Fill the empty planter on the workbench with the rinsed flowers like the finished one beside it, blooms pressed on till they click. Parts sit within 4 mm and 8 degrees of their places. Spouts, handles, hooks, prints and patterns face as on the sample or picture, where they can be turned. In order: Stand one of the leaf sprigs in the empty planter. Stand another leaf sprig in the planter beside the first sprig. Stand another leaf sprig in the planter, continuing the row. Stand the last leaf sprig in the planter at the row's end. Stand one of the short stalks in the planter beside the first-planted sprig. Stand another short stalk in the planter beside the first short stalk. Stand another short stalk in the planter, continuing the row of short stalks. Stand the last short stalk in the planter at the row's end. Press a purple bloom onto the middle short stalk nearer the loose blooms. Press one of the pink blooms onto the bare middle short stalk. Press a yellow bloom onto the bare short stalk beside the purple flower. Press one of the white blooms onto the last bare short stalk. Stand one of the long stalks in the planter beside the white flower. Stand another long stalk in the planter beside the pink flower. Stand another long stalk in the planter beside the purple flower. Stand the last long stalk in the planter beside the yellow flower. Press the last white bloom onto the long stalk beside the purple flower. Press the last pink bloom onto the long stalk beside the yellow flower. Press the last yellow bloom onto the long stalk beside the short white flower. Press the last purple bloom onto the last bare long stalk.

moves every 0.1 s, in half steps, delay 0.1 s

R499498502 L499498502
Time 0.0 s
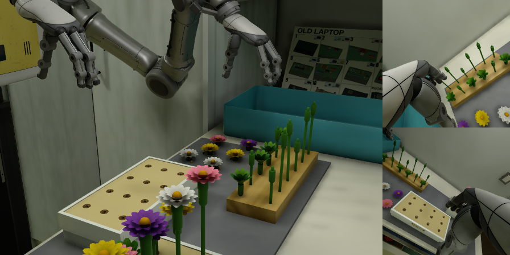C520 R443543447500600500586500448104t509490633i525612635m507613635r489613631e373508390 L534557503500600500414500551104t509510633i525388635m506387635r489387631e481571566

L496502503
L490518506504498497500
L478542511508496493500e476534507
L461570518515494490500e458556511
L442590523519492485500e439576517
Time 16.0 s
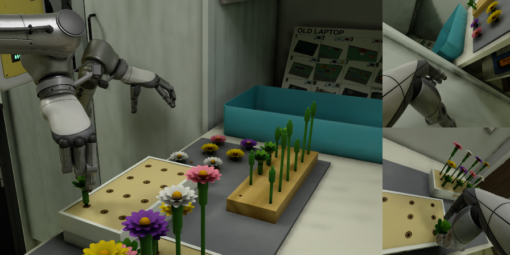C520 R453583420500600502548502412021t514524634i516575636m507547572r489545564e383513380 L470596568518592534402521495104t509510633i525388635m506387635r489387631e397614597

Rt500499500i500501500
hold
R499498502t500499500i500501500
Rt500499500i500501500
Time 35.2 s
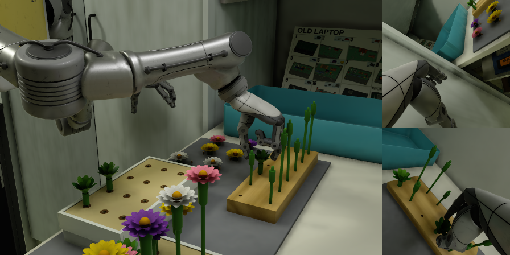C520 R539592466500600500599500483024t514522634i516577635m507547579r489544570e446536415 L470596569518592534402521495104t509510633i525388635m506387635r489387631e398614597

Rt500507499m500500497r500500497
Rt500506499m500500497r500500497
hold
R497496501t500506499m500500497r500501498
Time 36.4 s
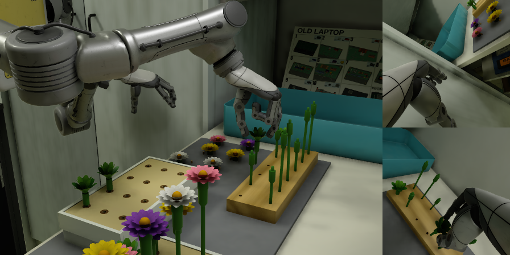C520 R535577465500600500598500482021t514524634i517575635m507547572r489545564e444529412 L470596569518592534402521495104t509510633i525388635m506387635r489387631e397614597

R406464477499510502500
R401470476499510502500
R401476476501512503500e447486455
R400482475501512503500e445490459
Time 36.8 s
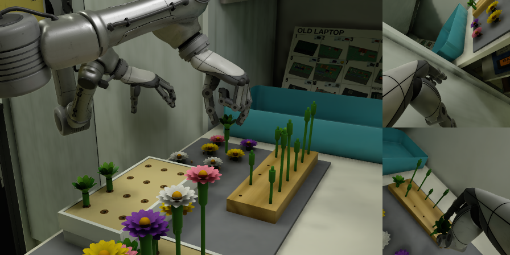C520 R517569461501600500597499475021t514524634i517575635m507547572r489545564e434524401 L470596569518592534402521495104t509510633i525388635m506387635r489387631e397614597

R400484475501512503500
R399486477499512502500
R399490477499512502500
R399494477501510503500
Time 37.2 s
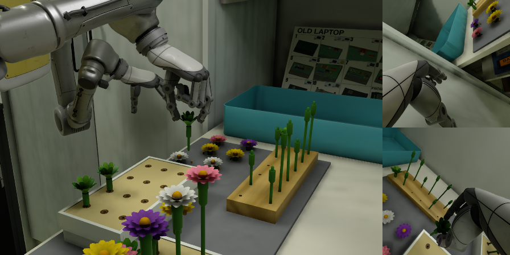C520 R497565455501600500594499467021t514524634i517575635m507547572r489545564e422521392 L470596568518592534402521495104t509510633i525388635m506387635r489387631e398614597

R405498478501510503500
R416502480499510502500
R431508485498508504500
R447512489500506504500
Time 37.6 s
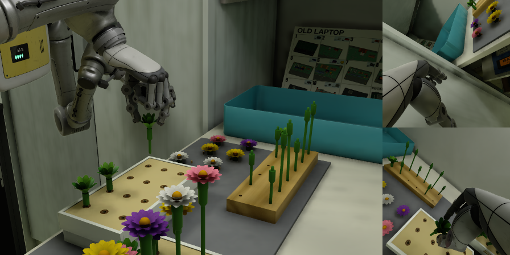C520 R478565450502600500592499460021t514524634i517575635m507547572r489545564e408516386 L470595568518592534402521495104t509510633i525388635m506387635r489387631e398614597

R464514494501504503500
R480512496
R491508500
R496504503
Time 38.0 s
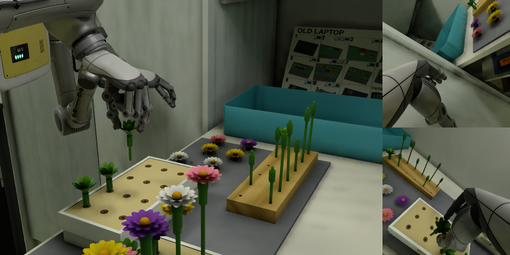C520 R470568448500600500590500457021t514524634i517575635m507547572r489545564e402515384 L470596568518592534402521495104t509510633i525388635m506387635r489387631e398614597

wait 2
Rt499505499r500501499
Rt499505499
R499500502t499505499
R496512503t499505499
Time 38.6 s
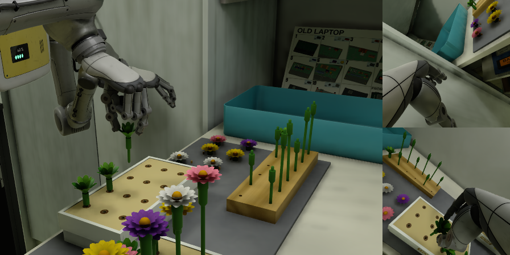C520 R470569448500600500590500457021t514524634i517575635m507547572r489546563e402515384 L470596568518592534402521495104t509510633i525388635m506387635r489387631e398614597

R496526503t499505499
R496532503t499505499
R498530504t499505499
R498520504t499505499
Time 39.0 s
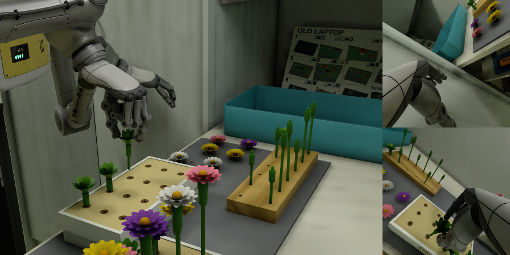C520 R469574448500600500590500457021t514524634i517575635m507547572r489546563e402519384 L470596568518592534402521495104t509510633i525388635m506387635r489387631e398614597

R498512504t499505499
R498506504t499505499
R499506502t499505499
R499506502t499505499
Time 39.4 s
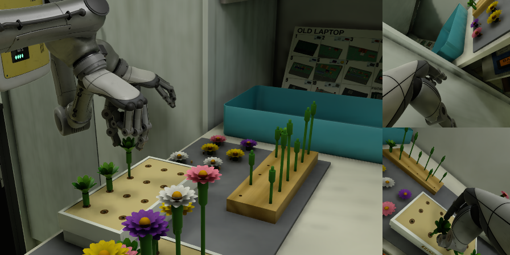C520 R469577448500600500590500457021t514524634i517575635m507547572r489546563e402520384 L470596568518592534402521495104t509510633i525388635m506387635r489387631e398614597

R499504502t499505499
R498502504t499505499
Rt499505499
Rt499505499
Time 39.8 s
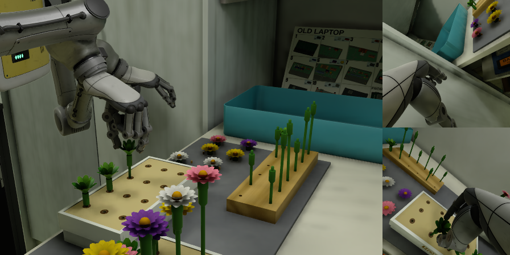C520 R469578448500600500590500457021t514524634i517575635m507547572r489546563e402521384 L470596568518592534402521495104t509510633i525388635m506387635r489387631e398614597

Rt499505499
R497500501t499505499
R496508503499500497500t499505500
R495516502500500496500t499505500
R495522502500500496500t499505499
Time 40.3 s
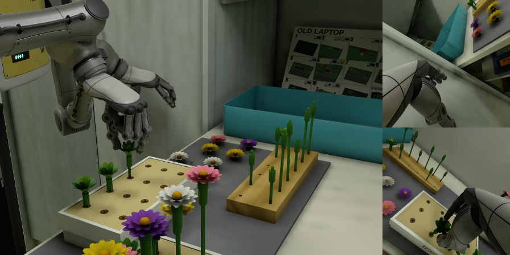C520 R469579448501600500590500457021t514524634i517575635m507547572r489546563e402521384 L470596568518592534402521495104t509510633i525388635m506387635r489387631e398614597

R496522503t499505499
R498514504t499505499
R499506502t499504499i500496499
R499502502t500501500i500499500
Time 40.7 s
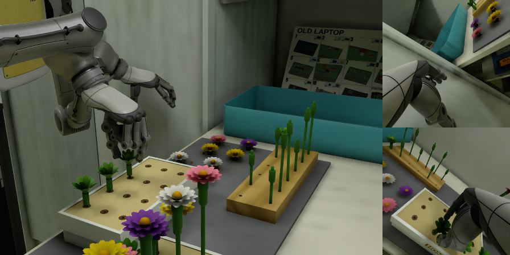C520 R469583448502600500590498457021t514524634i517575635m507547572r489546563e401524384 L470596568518592534402521495104t509510633i525388635m506387635r489387631e398614597

Rt500499500i500501500
hold
Rt500499500i500501500
Rt500499500i500501500
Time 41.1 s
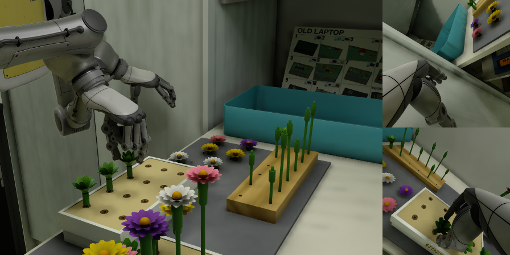C520 R469584448502600500590498457023t514523634i516577635m507547572r489546563e401524384 L470596568518592534402521495104t509510633i525388635m506387635r489387631e398614597

Rt499497500i500503500
Rt499494500i500507500m500500502r500499502
Rm500500505r500498505
Rt500497500m500500506r500499505
Rm500500505r500499505
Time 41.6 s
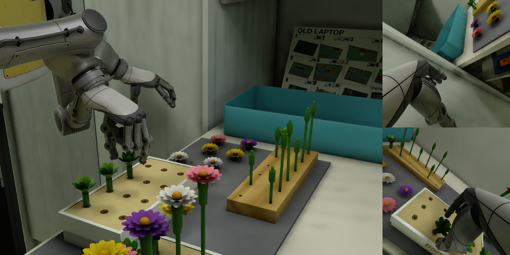C520 R469584448502600500590498457032t513517634i516584635m507547576r489544568e401524384 L470596568518592534402521495104t509510633i525388635m506387635r489387631e398614597

Rm500500503
hold
Rm500500501r500500501
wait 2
R498480504
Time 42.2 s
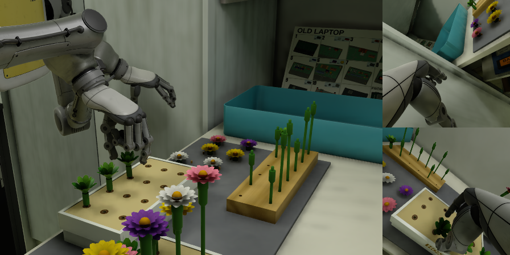C520 R469584448502600500590498457033t513517634i516584635m507547580r489544571e401524384 L470596568518592534402521495104t509510633i525388635m506387635r489387631e398614597

R500462504
R510448510
R526446519
R556456535
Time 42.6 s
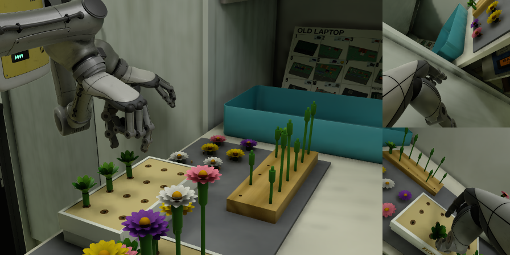C520 R470576449503600500590498457033t513517634i516584635m507547580r489544571e402521384 L470595568518592534402521495104t509510633i525388635m506387635r489387631e398614597

R580470550
R591484558
R591490558
R590494557500500500500
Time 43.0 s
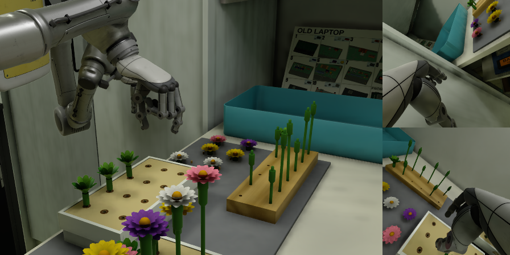C520 R487571459502600500590499457033t513517634i516584635m507547580r489544571e419523391 L471596568518592534402521495104t509510633i525388635m506387635r489387631e398614597

R591496558
R592500556
R594504557498500499500
R594506557
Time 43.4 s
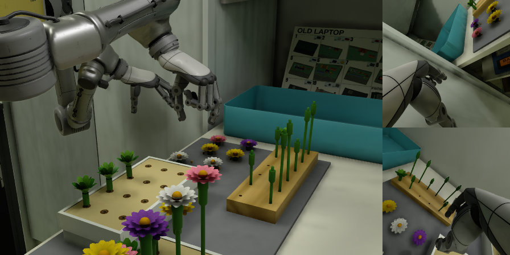C520 R506571470501600501590500457033t513517634i516584635m507547580r489544571e437526404 L470596568518592534402521495104t509510633i525388635m506387635r489387631e398614597

R591506558e564516575
R590508556
R590510556501500498500
R591512554
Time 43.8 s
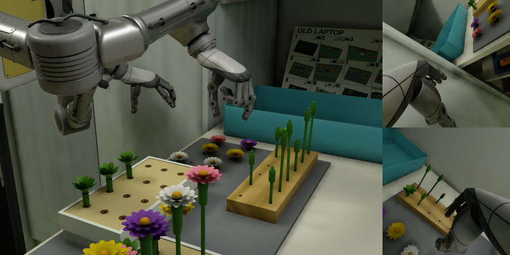C520 R525573482500600500590500457033t513517634i516584635m507547580r489544571e451528419 L470596569518592534402521495104t509510633i525388635m506387635r489387631e397614597

R592514556
R593516555
R590520553
R579522547
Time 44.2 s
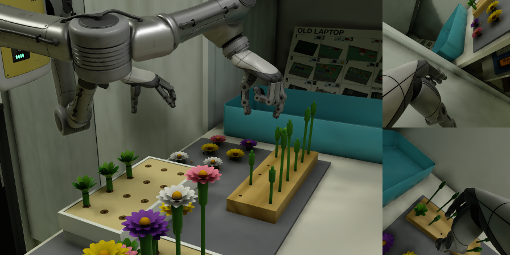C520 R545576494499600500590501457033t513517634i516584635m507547580r489544571e461528438 L470596569518592534402521495104t509510633i525388635m506387635r489387631e397614597

R565524540
R548524528
R532520517
R517514507
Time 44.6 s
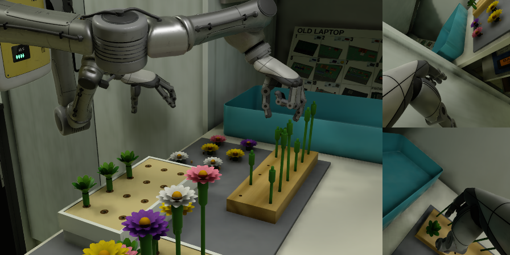C520 R557581502499600500590501457033t513517634i516584635m507547580r489544571e467528455 L470596569518592534402521495104t509510633i525388635m506387635r489387631e397614597

R507510499
Re501512507
R498502499500500500500
hold
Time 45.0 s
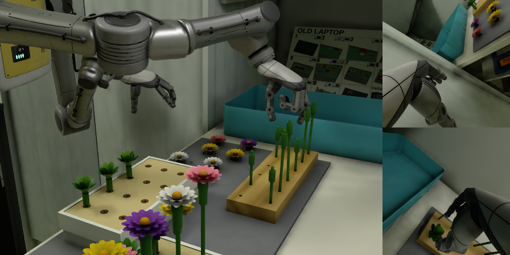C520 R559583502500600500590500457033t513517634i516584635m507547580r489544571e467529458 L470596569518592534402521495104t509510633i525388635m506387635r489387631e397614597

hold
R496508500
R493522501
R493530501
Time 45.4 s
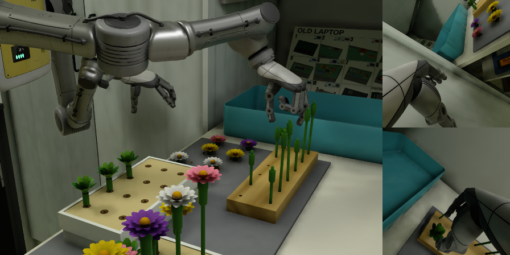C520 R559585502500600500590500457033t513517634i516584635m507547580r489544571e467530458 L470596569518592534402521495104t509510633i525388635m506387635r489387631e397614597

R496532500
R498526499
R498518499
hold
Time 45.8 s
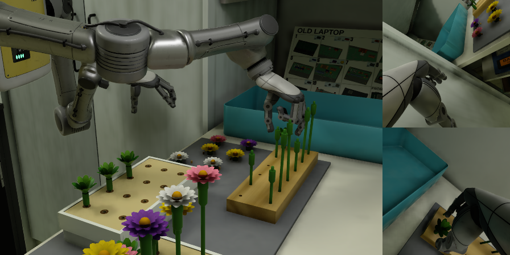C520 R559591503500600500590500457033t513517634i516584635m507547580r489544571e466533459 L470596569518592534402521495104t509510633i525388635m506387635r489387631e397614597

hold
R497498501t500501500i500498500
Rt501505500i500495500
hold
Rt501504500i500495500
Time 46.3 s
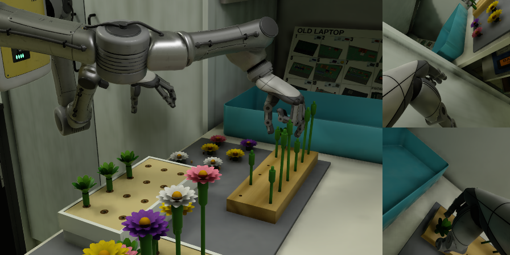C520 R559592503500600500590500457030t513518634i516582636m507547580r489544571e466533459 L470596569518592534402521495104t509510633i525388635m506387635r489387631e397614597

Rt501504500i500495500
Ri500495500
Rt500502500i500498500
Rt500505499i500495499m500500498r500500498
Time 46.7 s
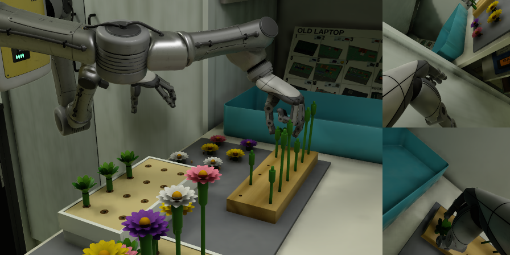C520 R559592503500600500590500457025t514522634i516578636m507547580r489544571e466533459 L470596569518592534402521495104t509510633i525388635m506387635r489387631e397614597

Rt500505499m500500496r500500497
Rt500507499i500493499r500500497
Rm500500497r500500497
Rt500507499i501494499m500500497r500500497
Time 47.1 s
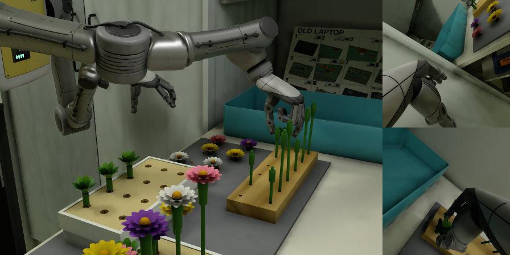C520 R559592503500600500590500457023t514522634i516576635m507547576r489544568e466533459 L470596569518592534402521495104t509510633i525388635m506387635r489387631e397614597

Rt500506499m500500497r500500497
R496494498
R496482498t500506499m500501498r500501498
R498466499
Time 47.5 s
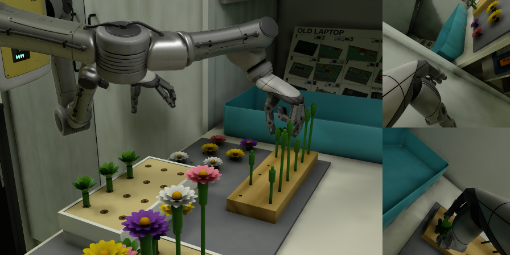C520 R559591503500600500590500457022t514523634i516576635m507547573r489544565e466533459 L470596569518592534402521495104t509510633i525388635m506387635r489387631e397614597

R497448501
R494438499
R474434488500502500500e497478471
R450438475e489484444
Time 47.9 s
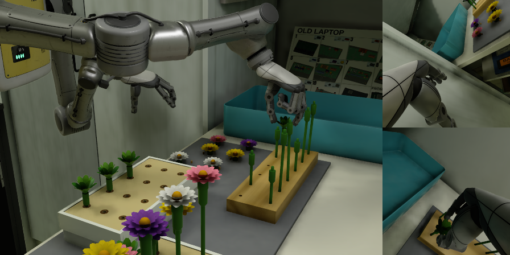C520 R558582503500600500590500457023t514523634i517575635m507548572r489545563e467528457 L470596569518592534402521495104t509510633i525388635m506387635r489387631e397614597

R425448462t500506499r500501500e479490421
R410458456500502500500t500506499e473494415
R403468452t500506499e467498414
R401474451501502503500t499505499e464498419
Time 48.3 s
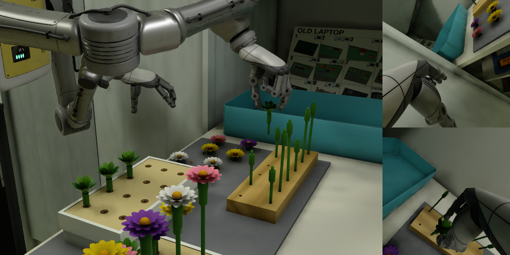C520 R545571496502600500590499456022t514523634i517575635m507548572r489545563e463526442 L470596569518592534402521495104t509510633i525388635m506387635r489387631e397614597

R399478450500504504500t499505499e460496422
R399482452t499505499e457498424
R399484452t499505499e453498427
R399488452501502503500t499505499e453498436
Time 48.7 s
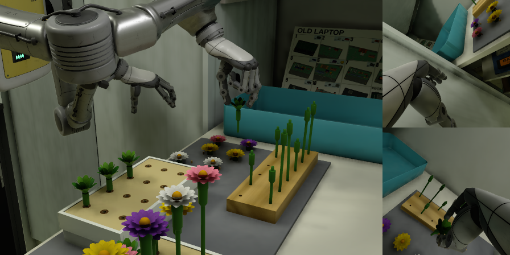C520 R526567486501600500589499454022t514524634i517575635m507548572r489546563e454525424 L470596569518592534402521495104t509510633i525388635m506387635r489387631e397614597

R399490452499504502500t499505499e449496434
R399492452t499505499e447488438
R399492452498502504500t499505499e445468438
R399496452500502504500t499505499e439466440
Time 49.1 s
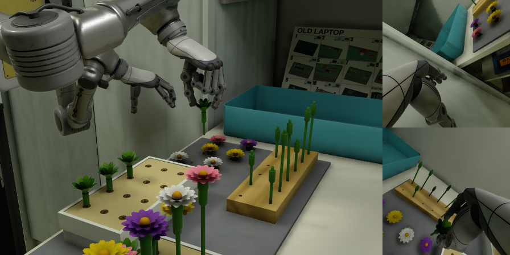C520 R505565476502600500588498453022t514524634i517575635m507548572r489546563e444524410 L470596569518592534402521495104t509510633i525388635m506387635r489387631e398614597

R406500456501504503500t499505499
R414504461t499505499
R430510469t499505499
R447514476t499505499
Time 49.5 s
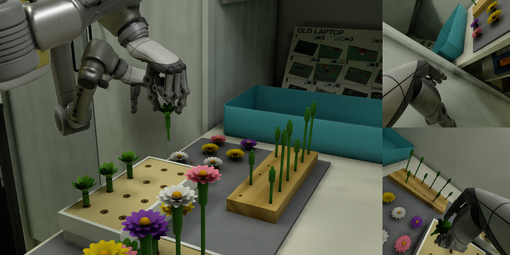C520 R486565467502600500587499451022t514524634i517575635m507548572r489546563e431519398 L470596569518592534402521495104t509510633i525388635m506387635r489387631e398614597

R465516486t499505499
R479514493t499505499
R489510499499502502500t499505499
R496504500t499505499
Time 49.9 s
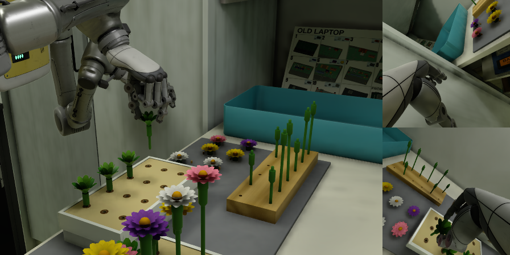C520 R478568463501600500587499451022t514524634i517575635m507548572r489546563e424519394 L470596568518592534402521495104t509510633i525388635m506387635r489387631e398614597

Rt499505499
Rt499505499
Rt499505499
Rt499505499
R498500504t499505499
R496512503t499505499
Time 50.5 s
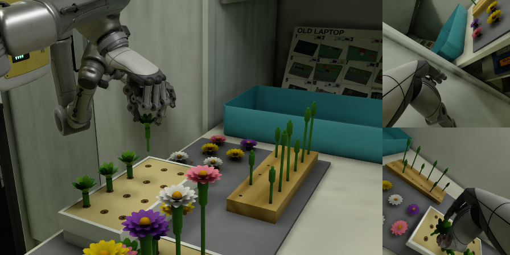C520 R478569462500600500587500450022t514524634i517575635m507548572r489546563e424520394 L470596568518592534402521495104t509510633i525388635m506387635r489387631e398614597

R494526503t499505499
R494532503t499505499i501495499
R496530503t499505499
R498520504t498505499
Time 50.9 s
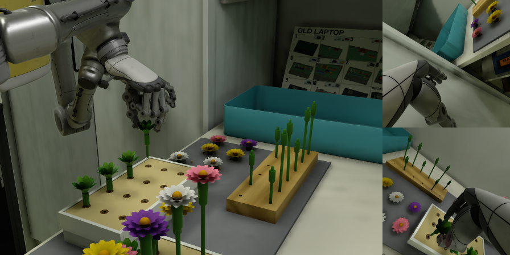C520 R477573463500600500587500450022t514524634i517575635m507548572r489546563e424522394 L470596569518592534402521495104t509510633i525388635m506387635r489387631e398614597

R498512504t498505499i500495499
R498508504t499505499
R497506501t498505499
R497506501t499505499
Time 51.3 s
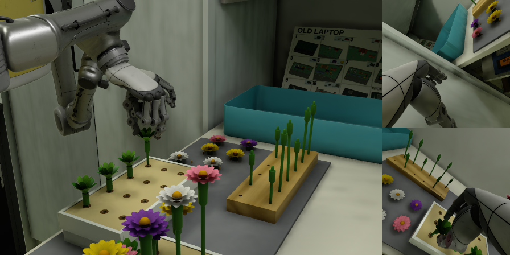C520 R477577463500600500587500450022t514524634i517575635m507548572r489546563e424524394 L470596569518592534402521495104t509510633i525388635m506387635r489387631e398614597

R499504502t499505499
R498502504t499505499
Rt499505499
Rt499505499
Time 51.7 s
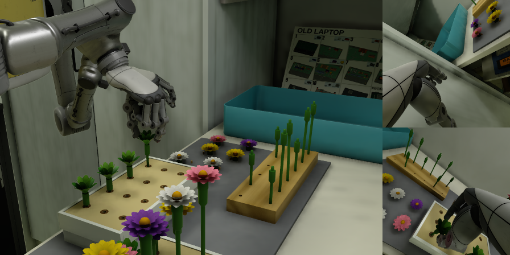C520 R477578463500600500587500450022t514524634i516575635m507548572r489546563e424525394 L470596568518592534402521495104t509510633i525388635m506387635r489387631e398614597

Rt499505499
R499500502t499505499
R499508502t498505499
R499518502t498505499
R496522503t498505499
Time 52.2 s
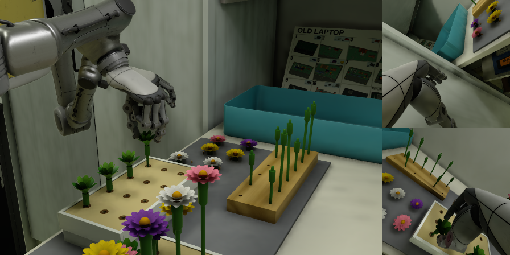C520 R477579463500600500587500450022t514524634i517575635m507548572r489546563e424525394 L470596569518592534402521495104t509510633i525388635m506387635r489387631e398614597

R496522503t498505499
R499514502t498505499
R499508502t499504500i501496500
Rt499501500i500499500
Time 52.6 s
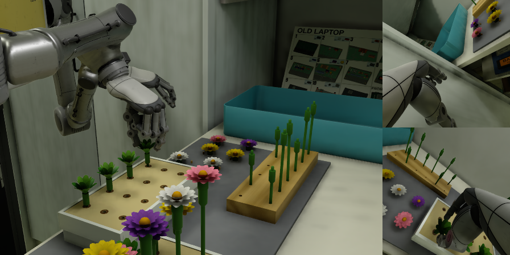C520 R477583463500600500587500450022t514524634i517575635m507548572r489546563e424528394 L470596568518592534402521495104t509510633i525388635m506387635r489387631e398614597

Rt500499500i500501500
hold
Ri500501500
Rt500499500i500501500
